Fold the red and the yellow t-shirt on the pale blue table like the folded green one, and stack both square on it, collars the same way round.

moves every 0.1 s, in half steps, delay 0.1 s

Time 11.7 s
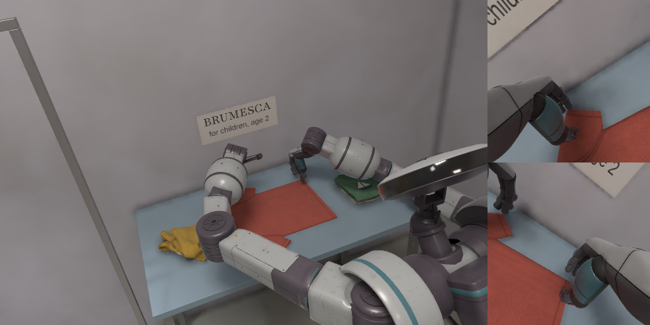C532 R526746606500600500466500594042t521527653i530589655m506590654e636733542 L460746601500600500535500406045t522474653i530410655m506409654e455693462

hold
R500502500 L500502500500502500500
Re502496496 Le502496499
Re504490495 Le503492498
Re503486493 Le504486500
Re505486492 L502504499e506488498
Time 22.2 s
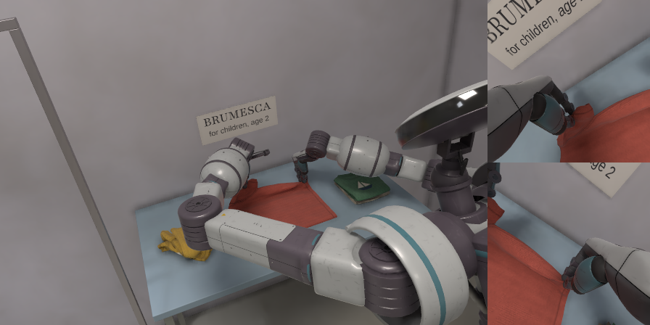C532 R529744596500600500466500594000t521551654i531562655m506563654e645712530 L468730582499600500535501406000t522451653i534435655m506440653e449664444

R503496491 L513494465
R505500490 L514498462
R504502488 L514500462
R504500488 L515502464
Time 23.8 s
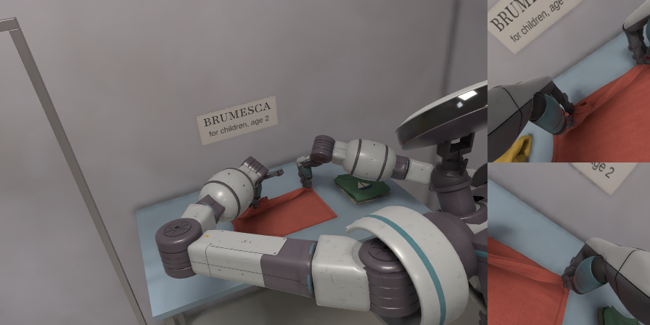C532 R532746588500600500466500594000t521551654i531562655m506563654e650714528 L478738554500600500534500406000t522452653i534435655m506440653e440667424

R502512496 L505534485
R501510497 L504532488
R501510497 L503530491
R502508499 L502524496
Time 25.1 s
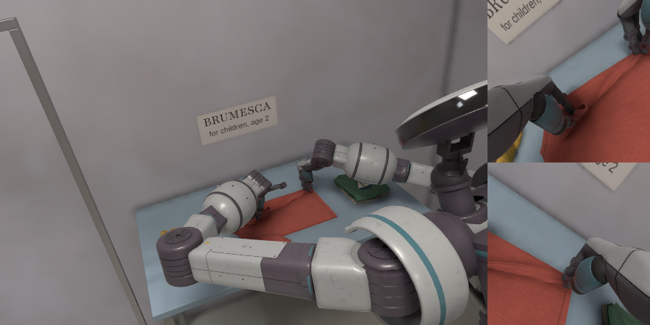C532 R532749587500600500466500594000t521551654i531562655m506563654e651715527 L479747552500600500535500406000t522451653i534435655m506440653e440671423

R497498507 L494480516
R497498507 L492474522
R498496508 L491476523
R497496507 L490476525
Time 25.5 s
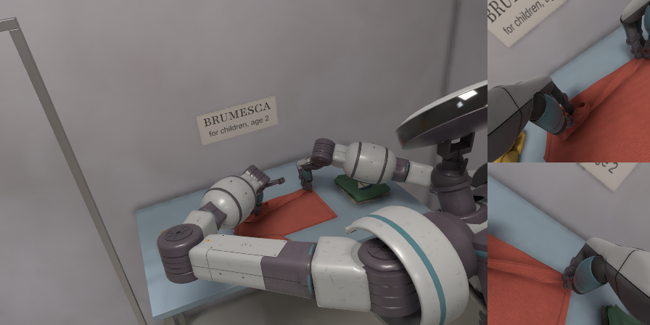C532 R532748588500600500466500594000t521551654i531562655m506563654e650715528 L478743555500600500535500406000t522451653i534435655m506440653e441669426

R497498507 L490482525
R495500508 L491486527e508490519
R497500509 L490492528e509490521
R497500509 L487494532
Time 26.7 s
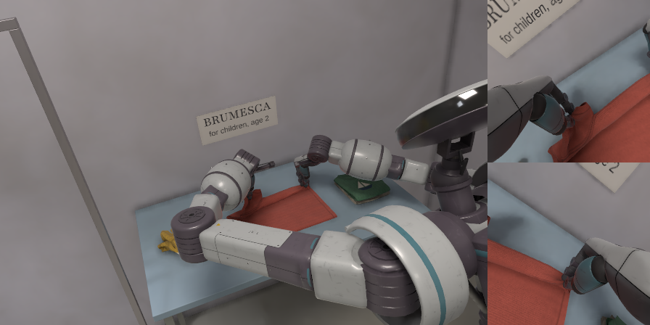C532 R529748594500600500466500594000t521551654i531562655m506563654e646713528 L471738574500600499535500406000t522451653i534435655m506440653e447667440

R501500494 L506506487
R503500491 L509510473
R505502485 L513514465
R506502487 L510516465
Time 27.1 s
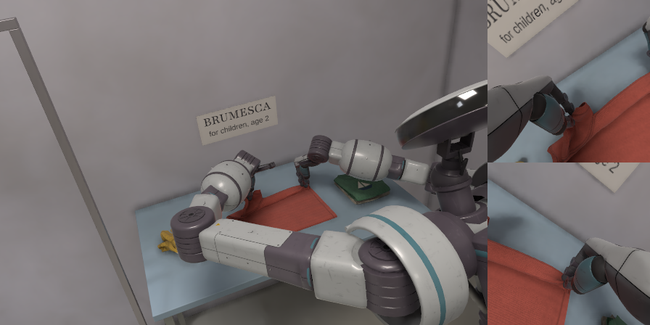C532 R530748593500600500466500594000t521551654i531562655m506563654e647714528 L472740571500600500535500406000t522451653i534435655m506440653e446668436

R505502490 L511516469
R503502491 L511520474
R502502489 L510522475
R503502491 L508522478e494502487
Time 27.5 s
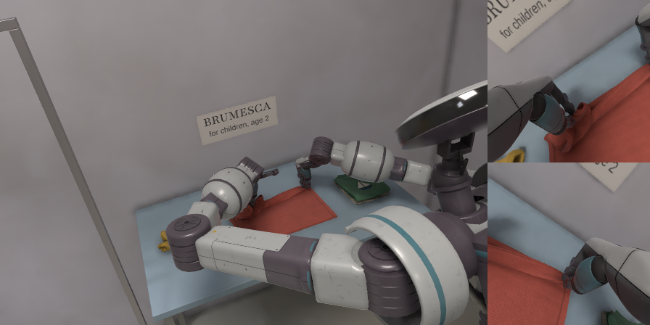C532 R531748591500600500466500594000t521551654i531562655m506563654e649715527 L474744565500600500535500406000t522451653i534435655m506440653e444670432

R503502493 L507518481
R501502494 L506514487
R501502494 L503512491
L500506496
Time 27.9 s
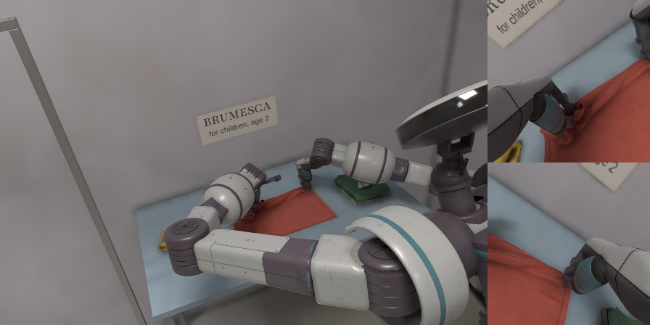C532 R531749589500600500466500594000t521551654i531562655m506563654e649716527 L476747561500600500535500406000t522451653i534435655m506440653e443671430

hold
hold
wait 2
L499494503
R499498503 L499488506
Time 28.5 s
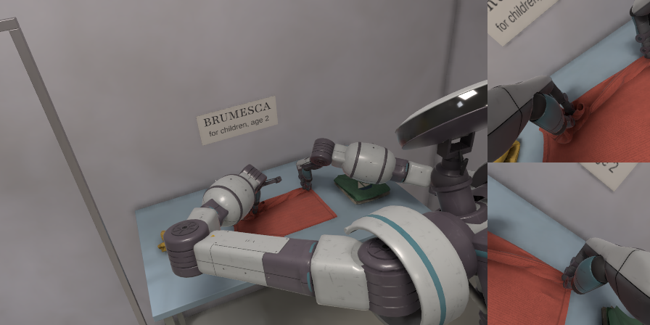C532 R531749589500600500466500594000t521551654i531562655m506563654e649716527 L475748561500600500535500406000t522451653i534435655m506440653e443671430

R498496504 L498476511
R499494506 L495470515
R499496506 L491466520
R498496508 L489470524
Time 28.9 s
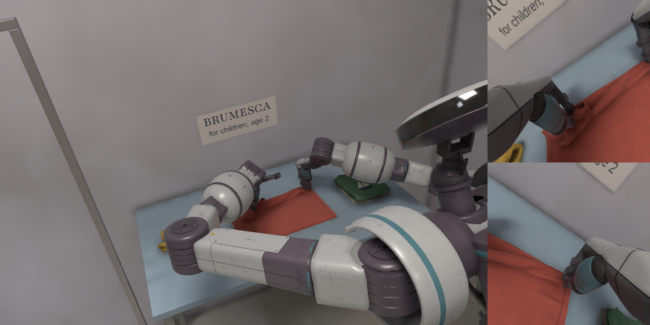C532 R531748590500600500466500594000t521551654i531562655m506563654e649715527 L475743564500600500534500406000t522451653i534435655m506440653e443669432

R497498509 L490476528
R495498510 L488480534e511486524
R496500512 L486486538e514488529
R496500512 L484486541e515492531
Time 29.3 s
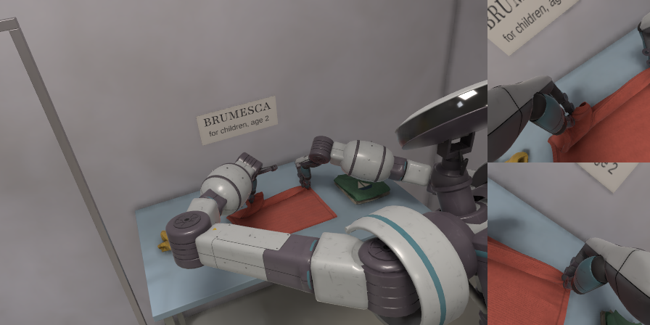C532 R530748591500600500466500594000t521551654i531562655m506563654e647714528 L472738569500600500534500406000t522451653i534435655m506440653e445666436

R497500514e497492507 L487492542e518498531
R496500512 L485492543
R495496515 L483494544
R495502510 L485500543
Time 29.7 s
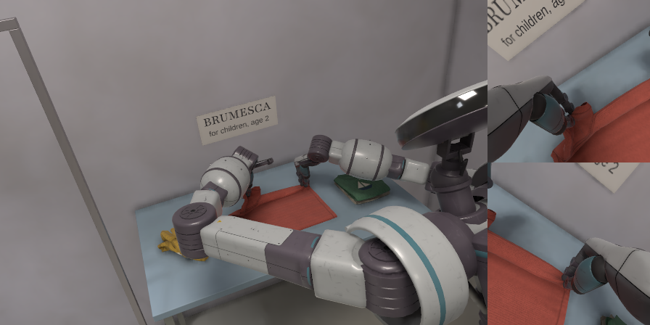C532 R529747594500600500466500594000t521551654i531562655m506563654e646713529 L469736578500600500534500406000t522451653i534435655m506440653e449666443

R494502513 L485506543
R494504513 L485508543
R494504513 L484512541e526504536
R496504512 L484516541e527504535
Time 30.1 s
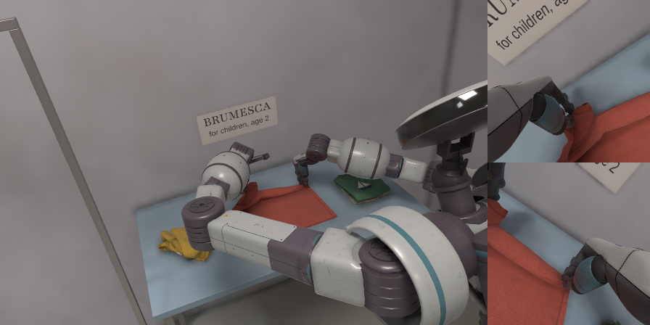C532 R528748597500600500466500594000t521551654i531562655m506563654e644712529 L466737587500600499534499406000t522451653i534435655m506440653e455668450

R496502512 L486518538
R498504511 L487520532
R497506509 L489526526
R498506508 L490530525
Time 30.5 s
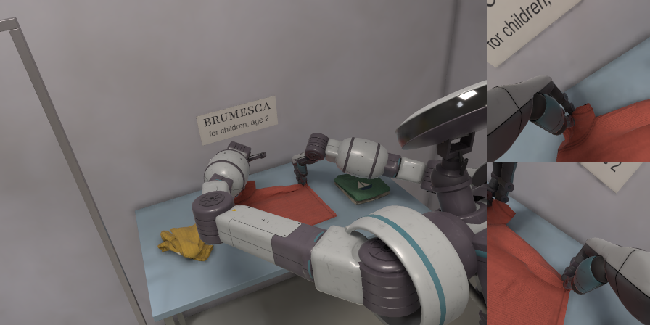C532 R528749599500600500466500594000t521551654i531562655m506563654e643712529 L463741594500600499534499406000t522451653i534435655m506440653e460670457

R497504507 L492532522
R499504506 L495530518
R499504503 L495528510
L497520507
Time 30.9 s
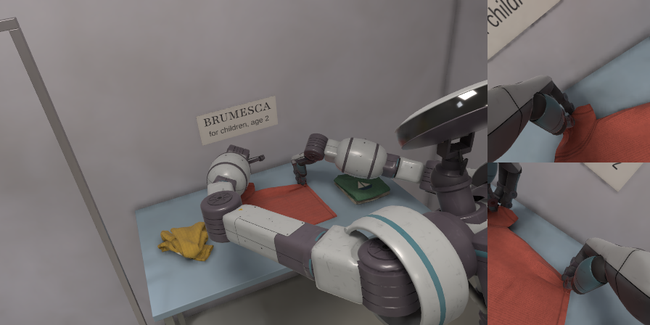C532 R527750600500600500466500594000t521551654i531562655m506563654e642712529 L462747598500600499534499406000t522451653i534435655m506440653e464674460

R500502500
L498502501
hold
hold
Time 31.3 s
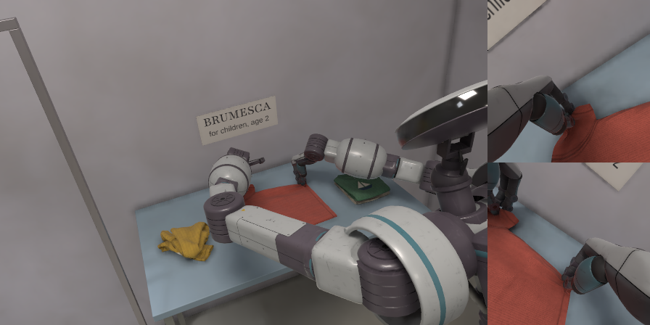C532 R527750600500600500466500594000t521551654i531562655m506563654e642712529 L462749599500600500534500406000t522451653i534435655m506440653e465675461

hold
L501494497
R500498500 L501488494
R501494497 L503478491
R501492494 L507474486e482480483
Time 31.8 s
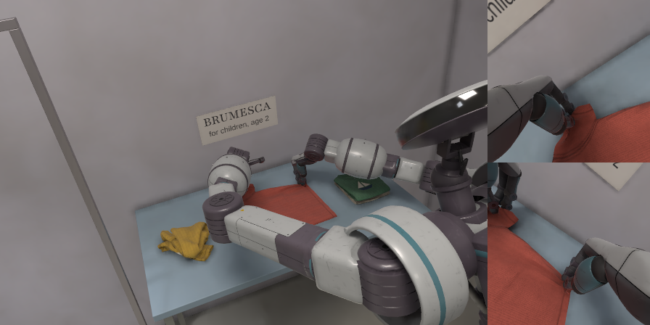C532 R527750600500600500466500594000t521551654i531562655m506563654e642712529 L462747598500600500535500406000t522451653i534435655m506440653e463674460

R503492493 L509470480e478476481
R503492493 L510472475
R503492493 L509476470
R502496492 L513482468i494523489
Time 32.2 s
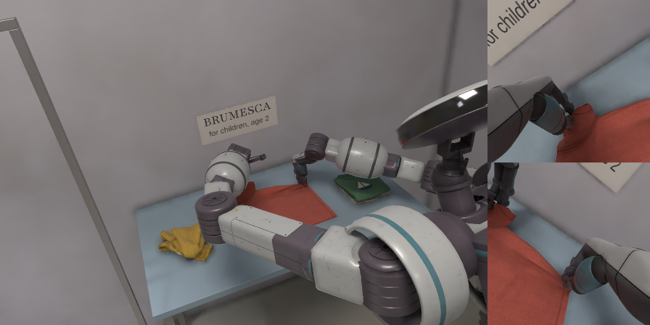C532 R528748599500600500466500594000t521551654i531562655m506563654e643712529 L464741593500600500535500406000t522451653i534435655m506440653e458670455

R503496491 L512484466
R502496489 L516488461
R504496488 L514488460
R504498488 L516492459e475490469
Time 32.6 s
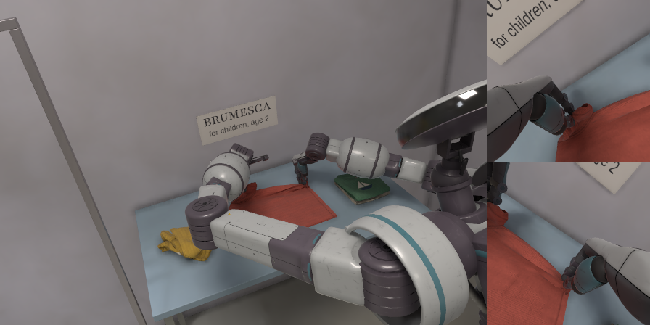C532 R528747597500600500466500594000t521551654i531562655m506563654e644712529 L466738586499600500535501406000t522451653i533435655m506440653e453668448

R505498490 L514494460e478490469
R503500491 L514498460e479490471
R502498489 L516500461
R504504488 L516506459
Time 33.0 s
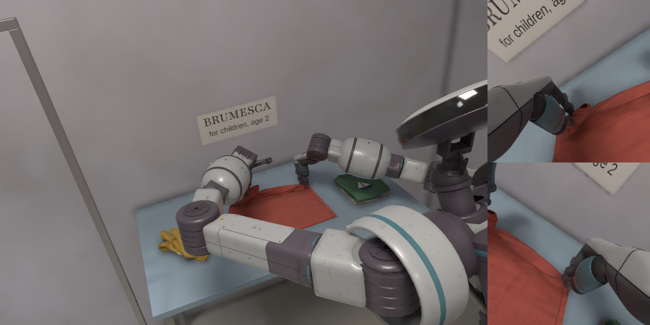C532 R529747595500600500466500594000t521551654i531562655m506563654e646713529 L470738577499600500535500406000t522451653i533435655m506440653e448667442

R505500490 L514506460
R505500490 L514508460
R502500489 L516510461
R503502491 L513512465
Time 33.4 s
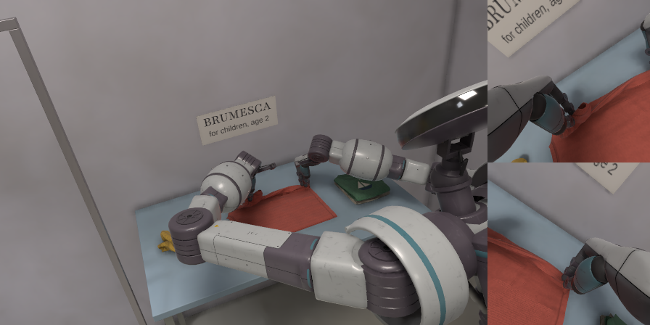C532 R530747592500600500466500594000t521551654i531562655m506563654e647714528 L473739569499600500535500406000t522451653i533435655m506440653e445668435

R503504493 L513518468
R503504493 L509524470
R503506493 L508528476e494504487
R501506494 L507528481
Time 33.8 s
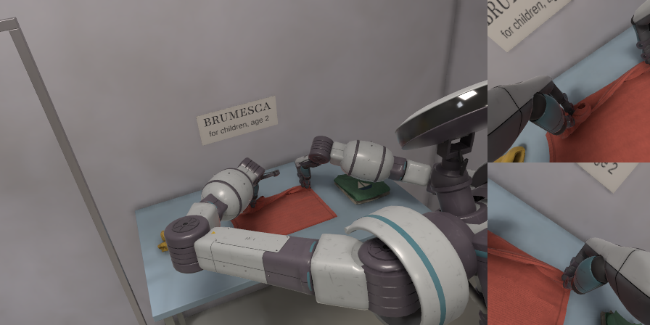C532 R531748591500600500466500594000t521551654i531562655m506563654e648715528 L475744563500600500535500406000t522451653i533435655m506440653e443669431

R501506497 L504522488
R501504497 L503518491
hold
hold
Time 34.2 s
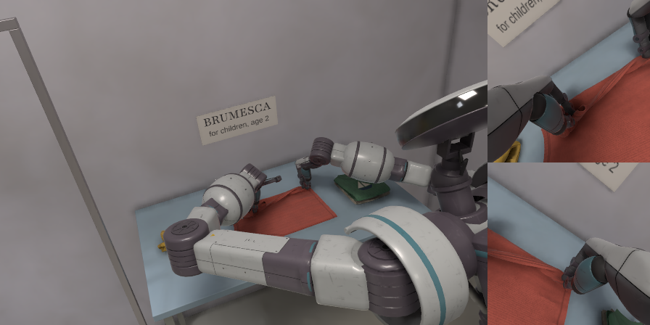C532 R531749590500600500466500594000t521551654i531562655m506563654e649715527 L475747561500600500535500406000t522451653i533435655m506440653e443671430

hold
R500502500 L500500500
Re504494502
hold
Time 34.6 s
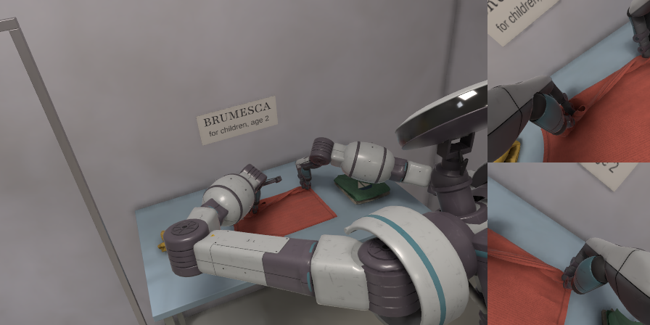C532 R531749590500600500466500594000t521551654i531562655m506563654e649715528 L475747561500600500535500406000t522451653i533435655m506440653e443671430

hold
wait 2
R501500497 L501500497
R501500494t503523490i498486494m500496496 L503500493t502478491i496515493m501501498
R503500493t501500497i500505499m499510499 L503500493t501499498i497497498m500487501
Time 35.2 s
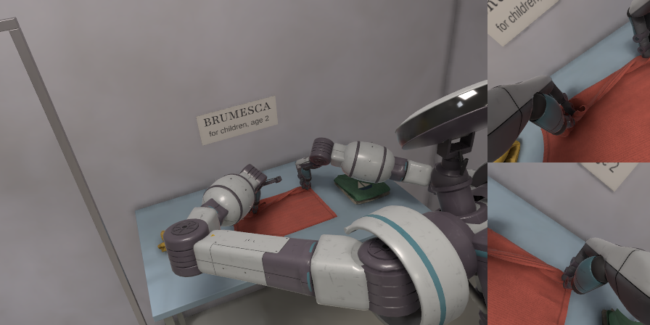C532 R531749590500600500466500594000t521551654i531562655m506563654e649715528 L476747561500600500535500406000t522451653i533435655m506440653e443671430

R503500493t501483500i501519500m499521501 L503500493t500516501i498483500m500484501
R503500493t501478501i499522500m500519501 L503500493t501520501i498481500m500478501
R503500493t501479502i498520500m500514501 L503500493t500520502i499482500m500484501
R502500492t500491500i498509500m500505500 L503500493t500509501i499493500m500491501
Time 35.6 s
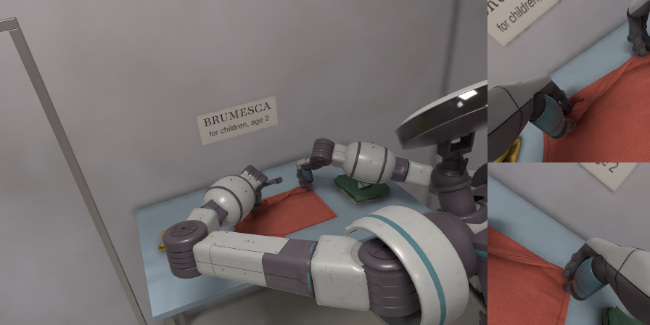C532 R531749589500600500466500594026t522535653i531581655m506583655e650715527 L476747559500600500535500406026t522465653i530418655m506420654e442671429

R502500492i500502500m500501500 L503500493t500502500
R503500493 L502500492i500501500
R504500495i500499500 L502500492
R503500493 L502500492
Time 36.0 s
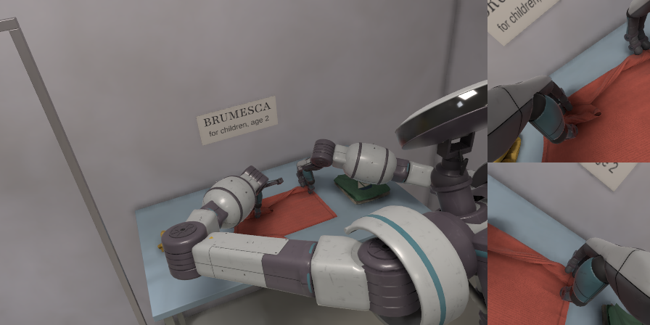C532 R532749587500600500466500594035t522531653i530586655m506585655e651716527 L477747558500600500534500406035t522470653i530414655m506414655e442671427

R502500492 L503500493
R503500493 L503500493
R503500493 L503500493
hold
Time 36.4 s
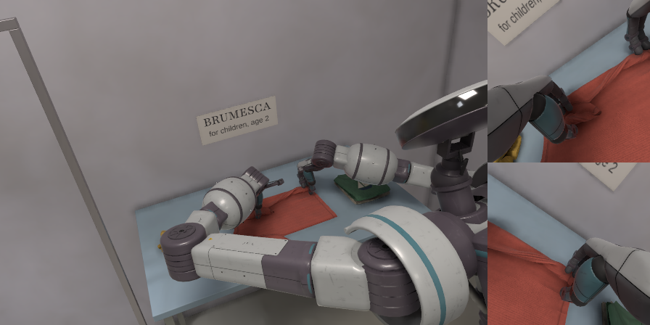C532 R533749586500600500466500594035t522530653i530586655m506585655e652716527 L477747556500600500535500406035t522470653i530415655m506414655e441671426

hold
hold
R501500497 L501502497
R501500494 L504502495
R503500491 L506502491
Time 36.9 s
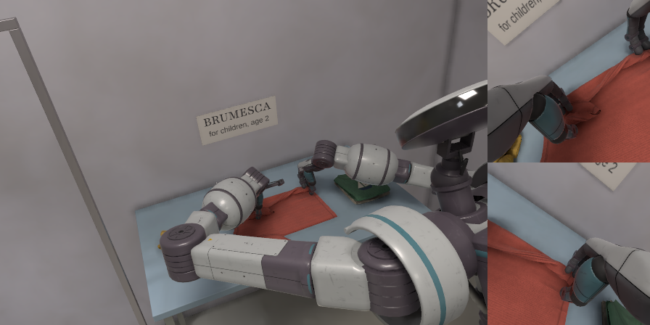C532 R533749585500600500466500594035t522530653i530586655m506585655e652716527 L477747556500600500535500406035t522470653i530415655m506414655e441671426

R505500490 L508502487
R506502487 L509504485
R505502485 L512506482
R505502482 L512504482
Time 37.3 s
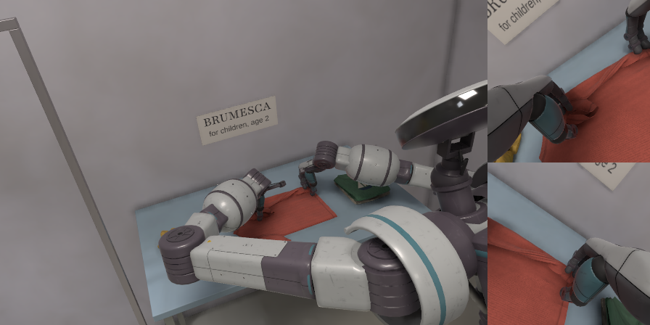C532 R534749583500600500466500594035t522530653i530586655m506585655e653717526 L479748553500600500535500406035t522470653i530415655m506414655e440672424

R506500484 L512502482e496494493
R505500485 L512500482
R505500485 L512500482
R505500485 L511500484
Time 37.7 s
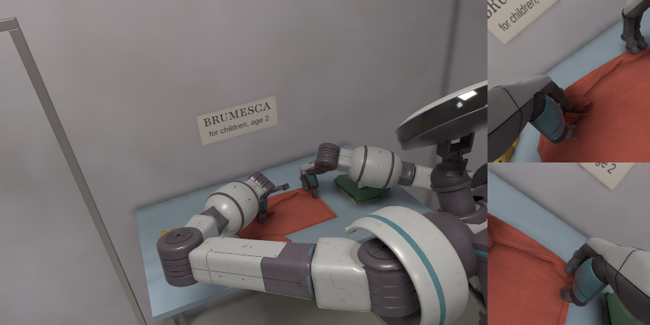C532 R535749579500600500466500594035t522530653i530586655m506585655e655718525 L482748550500600500535500406035t522470653i530415655m506414655e440671422

R503500486 L511500484
R504498488 L512500482
R504500488e510496501 L514500481
R506500487 L512500482
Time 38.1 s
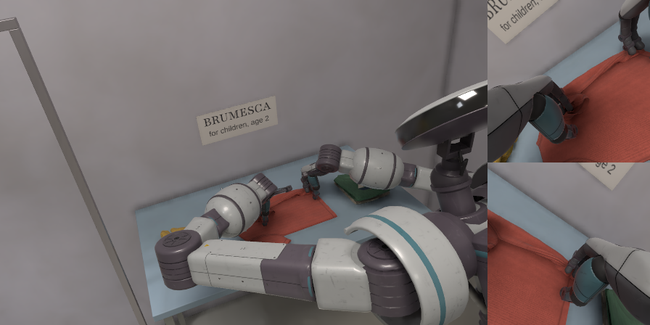C532 R536749577500600500466500594035t522530653i530586655m506585655e656718525 L484748546500600500535500406035t522470653i530415655m506414655e439672420

R506500487 L511498484
R505498490 L511500484
R503498491 L510498486
L508500490
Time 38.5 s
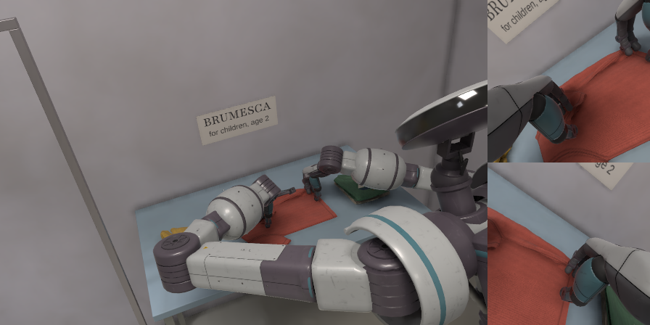C532 R537749574500600500466500594035t522530653i530586655m506585655e658718525 L486748542500600500535500406035t522470653i530415655m506414655e438672418

R500500496 L506498494
hold
L502500499
hold
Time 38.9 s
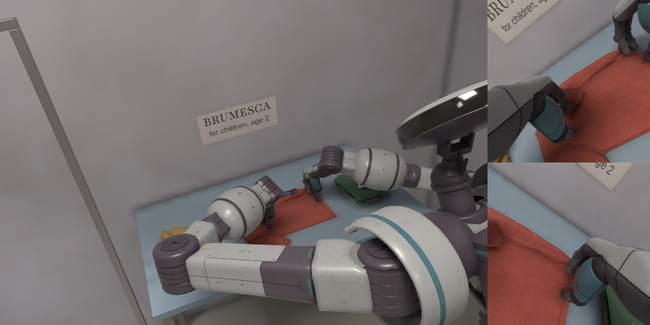C532 R537749574500600500466500594035t522530653i530586655m506585655e658719525 L488748541500600500535500406035t522470653i530415655m506414655e438672418

hold
R502492496i500499500 L501490497t500501500i500499500m500499500
R503480493t500505499i500496499m500498499 L501480494
R506468487t500501500i500498500m500499500 L503468486e492480488
R507464481t500503500i500498500m500499500 L506464477e491478482
R511470469t500507499i500495499m500497500 L508470464e489484472
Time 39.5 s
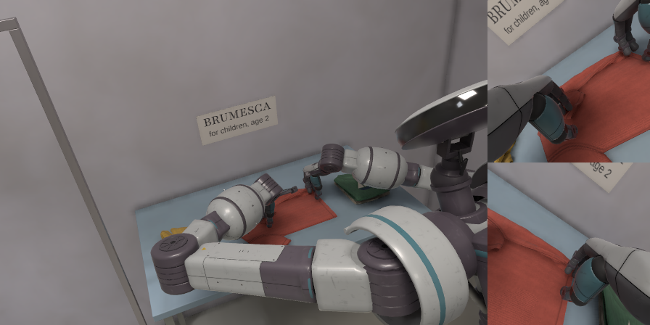C532 R538744572500600500466500594031t522533653i529583654m506584654e659717525 L488744539500600500534500406037t522471653i530414655m506413655e437669416

R513480461t499500500i500499500m500499500 L509478456e487488465
R516492451i500502500 L511488443e486494457
R518494448t500496501m500501500 L514490436e487494454
R519496445m500501500 L516492433e487496451
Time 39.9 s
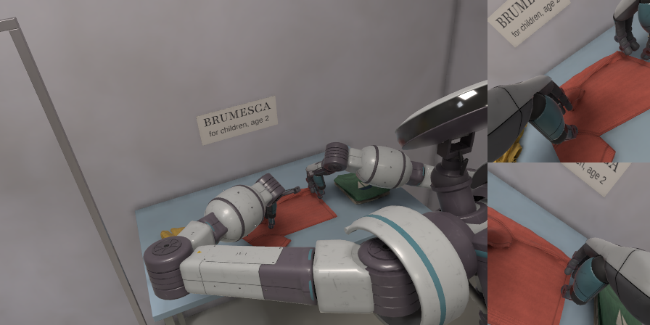C532 R541741563500600501466499594029t521534653i530582654m506583654e662718524 L490740530500600500535500406037t522471653i530414655m506413655e434667408

R521500444 L517496434e488498453
R520504446 L516502437e490500454
R518510450 L515512443e492500462
R516518454 L514522448e495506467
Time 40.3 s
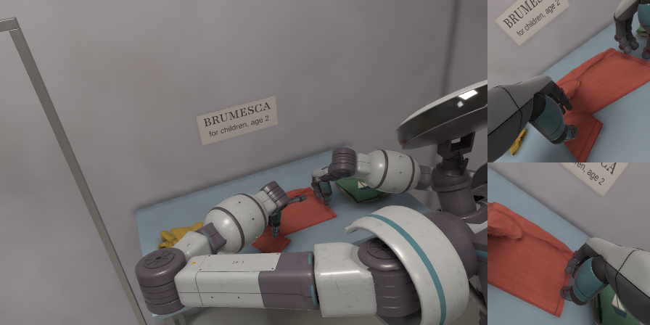C532 R545741552500600501466499594031t521532653i530584654m506584654e666721522 L493739516499600500534501406037t522471653i530414655m506413655e433667399

R513522461 L512526456499500498500e497506473
R509522470 L510524467e499508479
R507518481 L506518480
R505506492 L502508492
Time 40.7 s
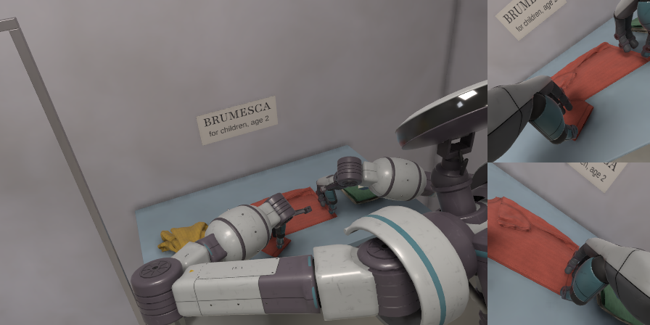C532 R547745545500600500466500594031t521532653i530584654m506584654e669723519 L496744508500600500535500406037t522471653i530414655m506413655e432669394

hold
R500502500
L500500500
R500500500500498500500
